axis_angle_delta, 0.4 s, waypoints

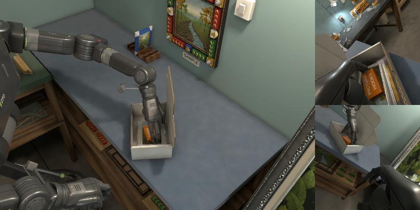R 351 -357 151, 10 4 -99, 90 42 11, 56, tips 15 11 125, 24 82 126, 6 83 125, -10 40 66, -21 39 59. L 561 -17 52, 0 -1 -100, -19 98 -1, 96, tips 15 13 123, 24 -106 124, 6 -107 126, -10 -41 66, -21 -39 60. Base. Camera 494 -769 928, 9 71 -70, 99 -13 0

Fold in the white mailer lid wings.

right position: 0.0 0.1 0.0; rotation: -0.91 0.10 0.40 0.3; gripper: 5.7; thumb: 0.0 0.0 0.0; index: 0.0 0.0 0.0; middle: 0.0 -0.1 0.0; ring: 0.0 0.0 0.0; little: 0.0 0.0 0.0
left position: -1.3 0.7 8.4; rotation: -0.52 -0.38 0.76 5.3; thumb: 0.0 0.0 0.0; index: 0.0 0.0 0.1; middle: 0.0 0.0 0.0; ring: 0.0 0.0 0.0; little: -0.1 0.0 0.0
base: 0.0 0.0 0.0
